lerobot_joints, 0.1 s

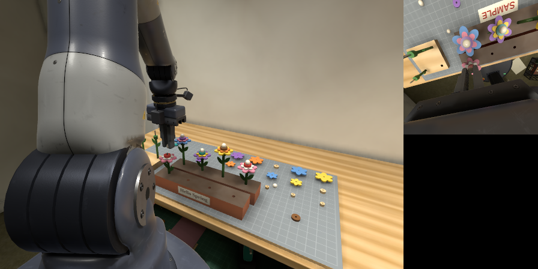R joints -28 27 102 0 51 28, 395 181 156, -1 0 -100, -1 -100 0, 13. Torso joints 542. Base. Camera -31 -192 421, 79 47 -39, 50 -86 -1
{"j1.pos": -28.2, "j2.pos": 27.1, "j3.pos": 102.2, "j4.pos": 0.3, "j5.pos": 50.9, "j6.pos": 28.4, "grip.pos": 12, "t1.pos": 542.5, "forward.pos": 0.0, "left.pos": 0.0, "turn_left.pos": 0.0}

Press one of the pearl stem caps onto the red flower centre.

{"j1.pos": -28.8, "j2.pos": 27.2, "j3.pos": 103.9, "j4.pos": 0.3, "j5.pos": 49.0, "j6.pos": 29.0, "grip.pos": 6, "t1.pos": 542.5, "forward.pos": 0.0, "left.pos": 0.0, "turn_left.pos": 0.0}
